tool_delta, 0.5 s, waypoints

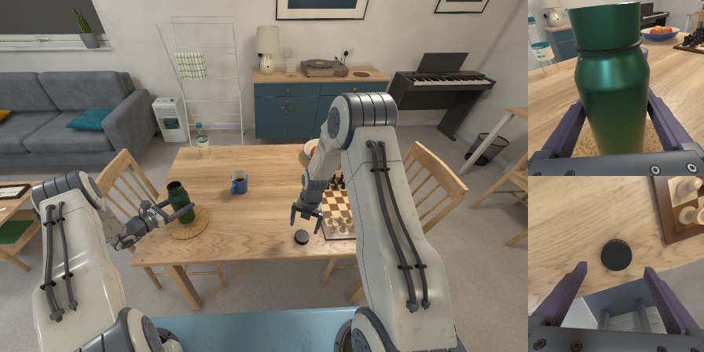R 151 676 459, 0 100 0, 92 1 -39, 80. L -320 646 560, 56 21 80, 82 0 -57, 69. Camera 763, 0 67 74, 100 0 0

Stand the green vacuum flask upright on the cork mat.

R500500500 L486499502500500500490
